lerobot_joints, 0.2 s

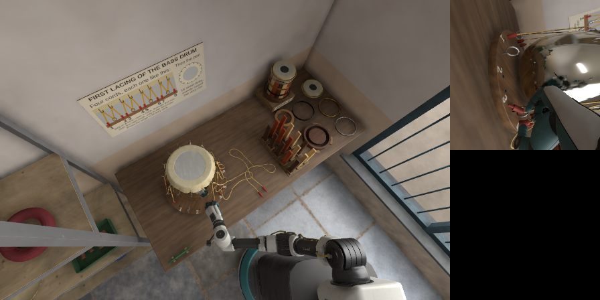R joints 13 8 61 -57 -70 54, 428 -450 60, -32 -55 -77, 69 -69 21, 13, tips 17 27 106, 17 67 108, 6 43 74, -10 40 66, -21 39 60. Torso joints 400. Base. Camera 437 -241 1405, -6 -38 -92, -100 7 3
{"j1.pos": 13.0, "j2.pos": 7.5, "j3.pos": 61.1, "j4.pos": -56.8, "j5.pos": -69.7, "j6.pos": 54.0, "grip.pos": 14, "thumb_x.pos": 17.4, "thumb_y.pos": 27.2, "thumb_z.pos": 106.2, "index_x.pos": 17.2, "index_y.pos": 67.1, "index_z.pos": 107.5, "middle_x.pos": 6.2, "middle_y.pos": 43.4, "middle_z.pos": 74.4, "ring_x.pos": -9.8, "ring_y.pos": 40.5, "ring_z.pos": 66.2, "little_x.pos": -21.1, "little_y.pos": 39.3, "little_z.pos": 59.7, "t1.pos": 400.5, "forward.pos": 0.0, "left.pos": 0.0, "turn_left.pos": 0.0}

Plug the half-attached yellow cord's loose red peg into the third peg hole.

{"j1.pos": 18.9, "j2.pos": 6.9, "j3.pos": 51.3, "j4.pos": -58.6, "j5.pos": -71.6, "j6.pos": 52.8, "grip.pos": 14, "thumb_x.pos": 17.4, "thumb_y.pos": 27.2, "thumb_z.pos": 106.2, "index_x.pos": 17.2, "index_y.pos": 67.4, "index_z.pos": 107.3, "middle_x.pos": 6.5, "middle_y.pos": 43.7, "middle_z.pos": 73.8, "ring_x.pos": -9.8, "ring_y.pos": 40.5, "ring_z.pos": 66.1, "little_x.pos": -21.8, "little_y.pos": 39.1, "little_z.pos": 59.0, "t1.pos": 400.5, "forward.pos": 0.1, "left.pos": 0.1, "turn_left.pos": 0.0}
